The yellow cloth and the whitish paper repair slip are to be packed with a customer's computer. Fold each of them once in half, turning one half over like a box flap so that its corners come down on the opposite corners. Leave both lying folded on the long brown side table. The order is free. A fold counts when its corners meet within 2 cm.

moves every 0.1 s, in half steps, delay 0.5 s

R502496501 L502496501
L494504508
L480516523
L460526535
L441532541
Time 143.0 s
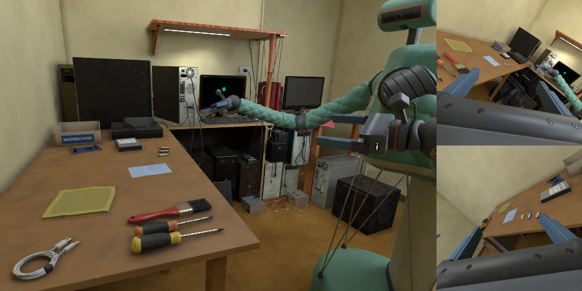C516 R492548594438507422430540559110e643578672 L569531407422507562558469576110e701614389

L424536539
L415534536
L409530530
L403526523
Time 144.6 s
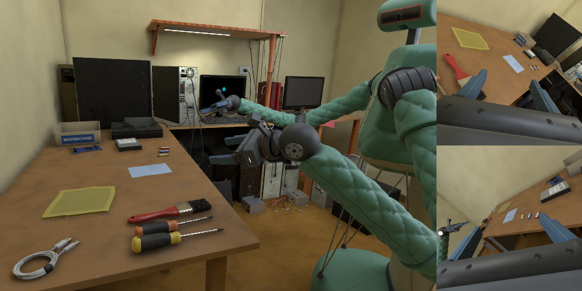C516 R492548594438507422430540559110e643578672 L497553422419536547537468587073e645603366

L398504479486480475500
L404502479486480475500
L416500479487482479492
L438498481489486484500
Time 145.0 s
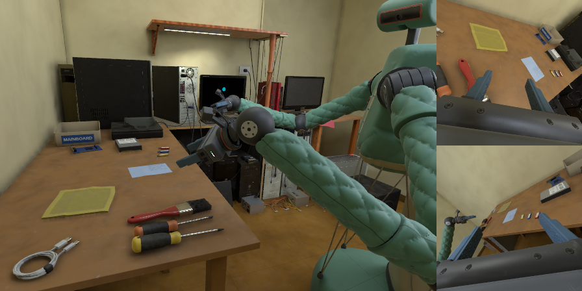C516 R492548594438507422430540559110e643578672 L477557419422553534521471593065e622587358

R504496501 L449496484492488488500e439424498
L456496486495490489500e443418498
L458496485493490490491e445432506
L460496485493490490500e444486529
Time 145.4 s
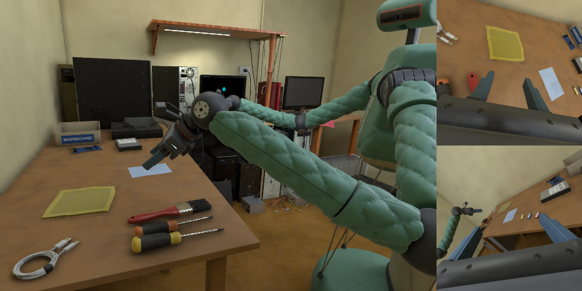C516 R492549594438507422430541559110e643578672 L453559415430570516502479598048e601564353

L462498486495492491500e440538551
L459498489495492491500e436558565
L459498489493492490493e434556572
L455498489491490490500e427554583
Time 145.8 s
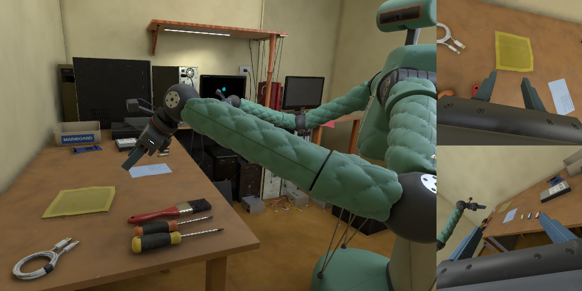C516 R492548594438507422430540559110e643578672 L444559413435576508494484599039e590547353

L447498484490488488500e419534585
L443498484490486486496
L445494485490488488500
L456494486493490490500
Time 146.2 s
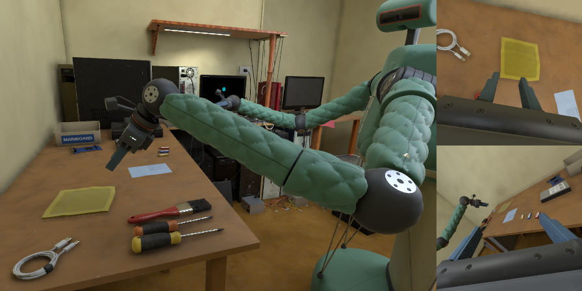C516 R492548594438507422430540559110e643578672 L433560409442581500486490599032e579554363

L479496492496494495500
hold
L504496499
hold
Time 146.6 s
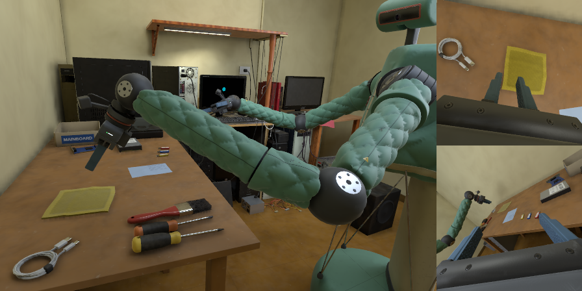C516 R492549594438507422430541559110e643578672 L422560407449586491478498597028e564557378

hold
hold
L504494501
L506492500
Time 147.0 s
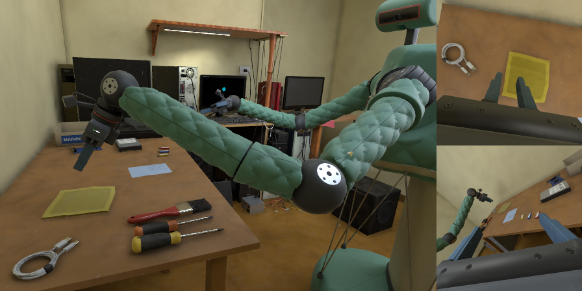C516 R492548594438507422430540559110e644578672 L419560406452587488475500597028e561556381

hold
hold
L504496501
hold
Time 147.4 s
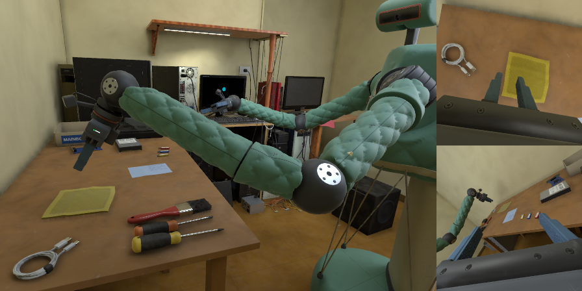C516 R492549594438507422430540559110e644578672 L419560406452587488475500597028e561556381

L500506500501500496500
L493530496503500482500
L486552496508500470500
L484560496509500466500
L488558495509500468500
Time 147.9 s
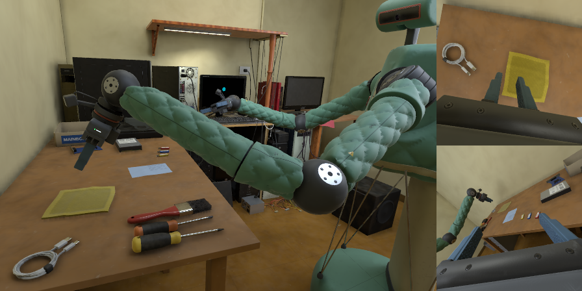C516 R492548594438507422430540559110e643578672 L419560406452587488475500597028e561556381

L493556496509500468500
L495554497509500468500
L496556499509500466500
L500554500506500471500
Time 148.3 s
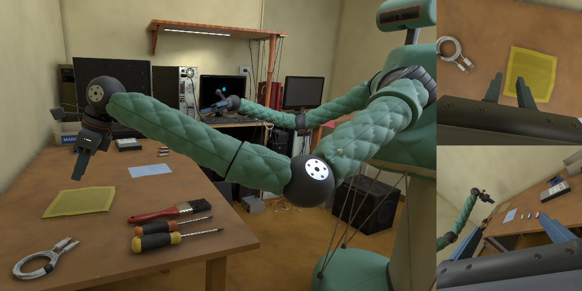C516 R492549594438507422430541559110e643578672 L416570405469595492475500597028e553554389

L503542503
L506530500
L506518498500498500500
L504512499
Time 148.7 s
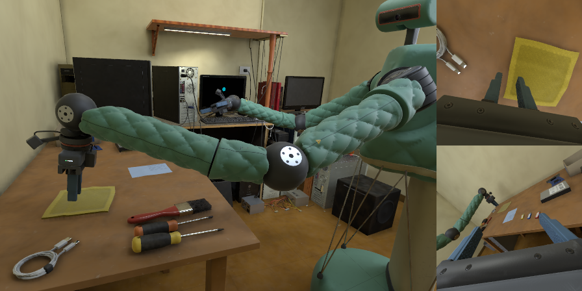C516 R492548594438507422430540559110e644578673 L414584404494600499475499597028e543549403

R502498501 L503508503
L505508503
hold
L504502501
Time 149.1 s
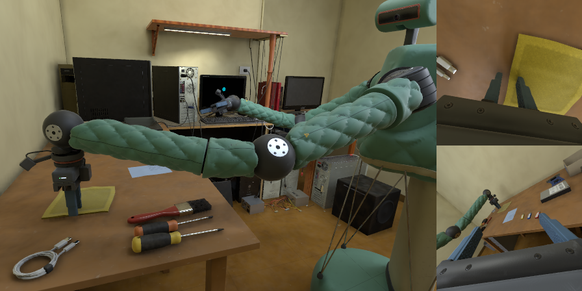C516 R492548594438507422430540559110e644578673 L414592404500600500475500597028e541549407

hold
hold
hold
L504504501500500500497
hold
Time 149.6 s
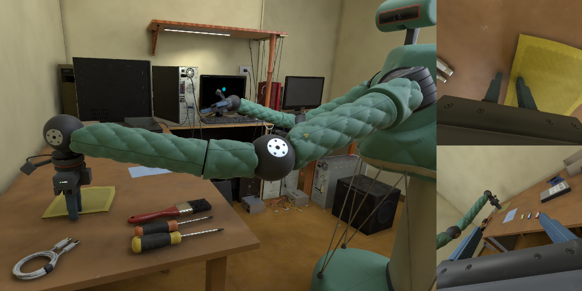C516 R492549594438507422430540559110e644578672 L414593404500600500475500597028e541549408

hold
L504504501498500501497
hold
L504502499498500501497
hold
L504504499499500498497
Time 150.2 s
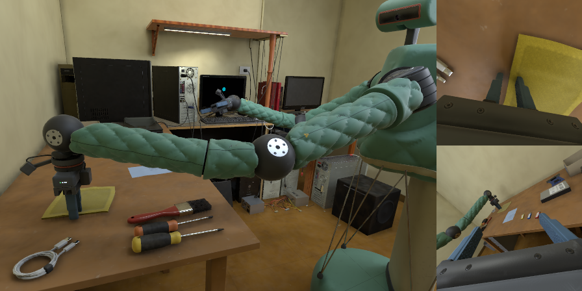C516 R492549594438507422430540559110e643578672 L414593404500600501475499597022e541549408

hold
L506504500498500501497
Le488504522
L506504498498500501497
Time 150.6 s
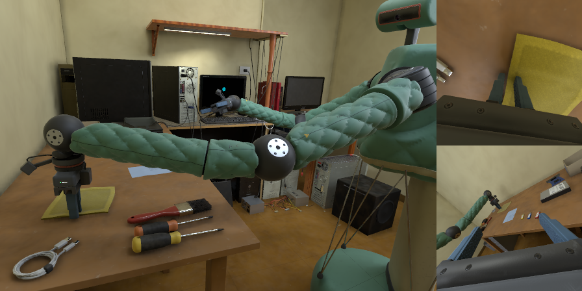C516 R492549594438507422430540559110e643578672 L414593404499600500475499597019e541549408

L504504501
L504504501499500498497
hold
hold
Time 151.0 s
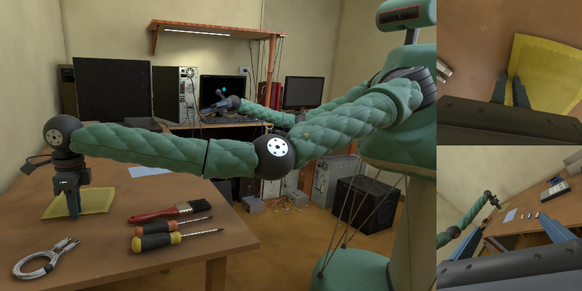C516 R492549594438507422430540559110e643578672 L414593404500600500475499597014e541550408

L505488503
L504470505498500501500
L501456510489500499495
L499448519480500496500
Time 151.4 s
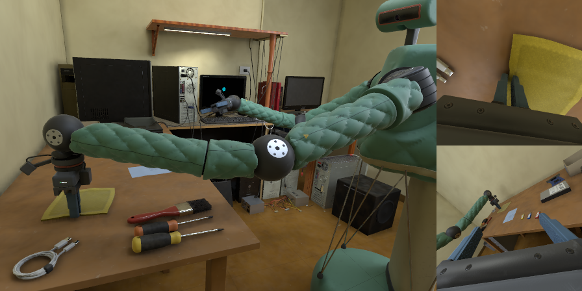C516 R492548594438507422430540559110e643578672 L414593404500600501475500597009e540550409

L497446532475500495500e466452541
L494450542475500493500e464438546
L492458544475500493500e462440555
L490466551473500493500e455450574
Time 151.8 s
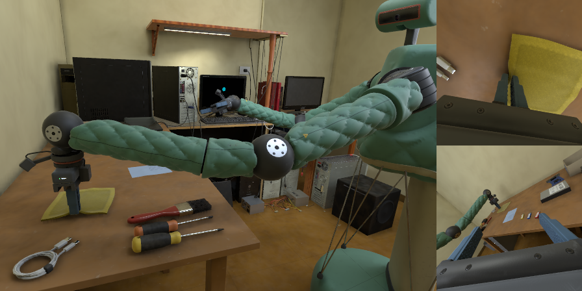C516 R492549594438507422430540559110e644578673 L413589405501600497475503597003e540548408

L489478555475500493500e459458587
L490488557477500494500e459466594
L489498555480500496500e461470599
L490504551482500495500e465470607
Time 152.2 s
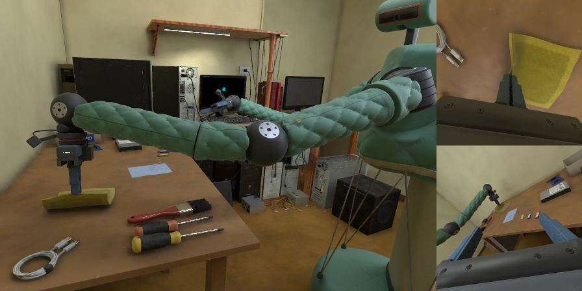C516 R492549594438507422430540559110e644578673 L412579413506597478476522594003e535538413

L494510543486500496500
L499516538489500499500
L501522531494500500500
L501524525
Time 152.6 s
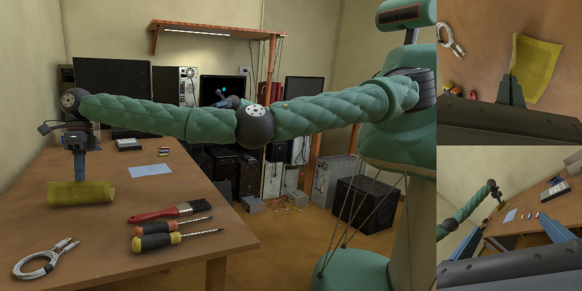C516 R492549594438507422430541559110e644578673 L408578425510592462477539589003e529531426

R502496499 L502524522502500499500
L505524515504500501500
L507522510505500503500
L508520506505500503500
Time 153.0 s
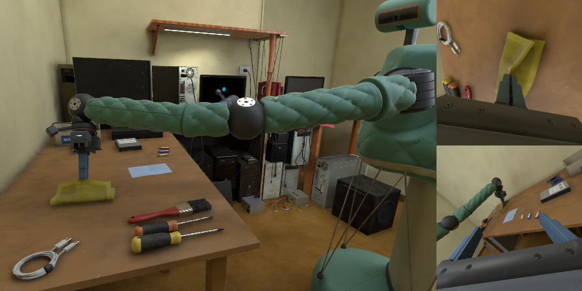C516 R492549594438507422430540559110e644578673 L406582433512588454478547585003e526530437

R504496501 L509510503
L509500503
hold
hold
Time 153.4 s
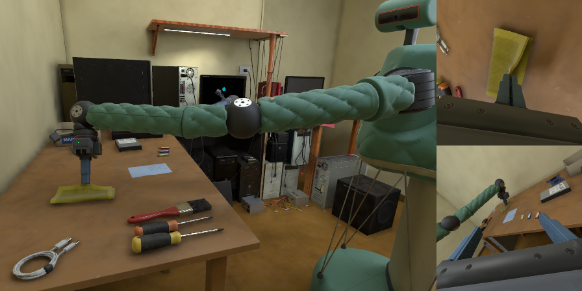C516 R492549594438507422430541559110e643578673 L405588436512589456478545586003e526532441

hold
hold
hold
hold
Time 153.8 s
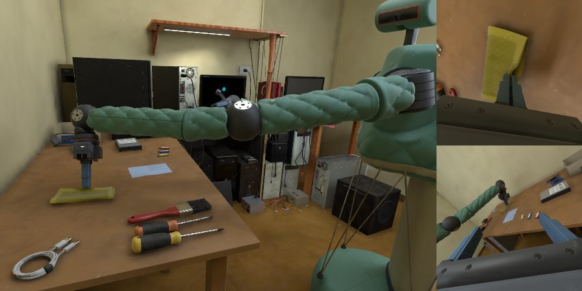C516 R492549594438507422430540559110e644578673 L405590437511590458478544587003e526532442

L513494494500500500513
L514492490500500500521
L511492495
L505492511502500501508
L502486522507500502500
L502478533514500504503
L510462541517496507500
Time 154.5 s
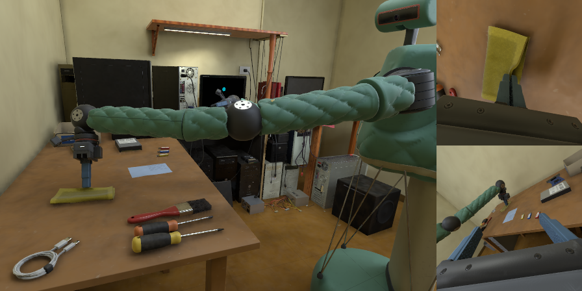C516 R492549594438507422430541559110e644578673 L406589435511590458478544587022e526533439

L523444548516492512503
L535442561517490514500
L544450579521490513503
L550462591520490511500
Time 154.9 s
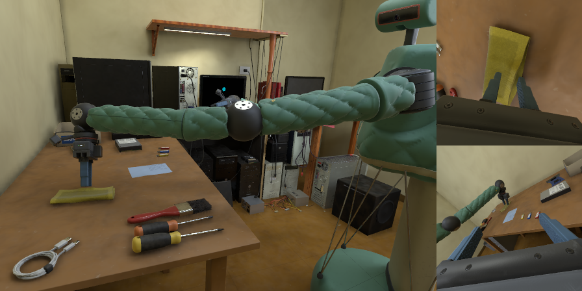C516 R492549594438507422430541559110e644578673 L405588438511591461477541589035e526532440

L553468599521488513503e512540490
L552478597522488510500
L552484597522488510500
L546492584519490509500
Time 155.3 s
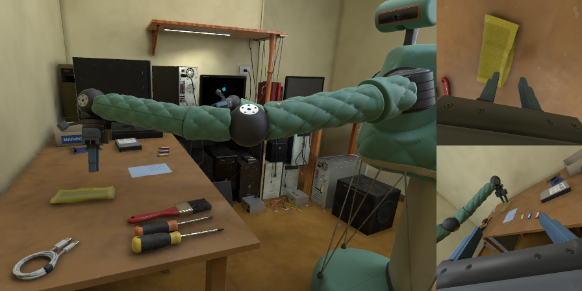C516 R492548594438507422430540559110e644578673 L410578449504596473470527591041e530536426

L533500561514494506500
L519504534509496503500
L508500514
hold
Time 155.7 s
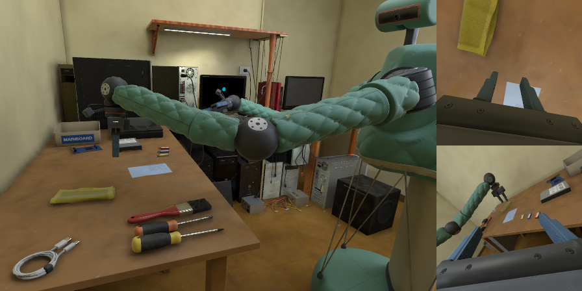C516 R492548594438507422430540559110e643578672 L421572470497599488460510591044e534544419

L504496501
R502496501500500500497
R502500487502502499500 L498516499501500498500
R505504467506504500500 L491548497503500495500
